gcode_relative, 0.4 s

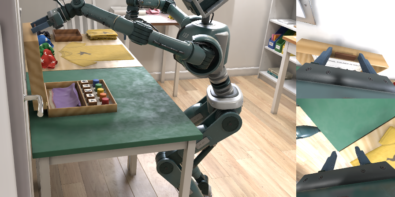R 405 -246 954, 1 1 -100, 100 -1 1, 58. L 773 287 1115, 85 30 -42, 34 -94 1, 82. Base. Camera 235 1849 1525, 2 -91 -41, -100 -5 6

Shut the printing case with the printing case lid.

T2 G91 G1 X-0.1 Y0.1 Z0.6 A-0.2 B0.0 C0.0 S78.8
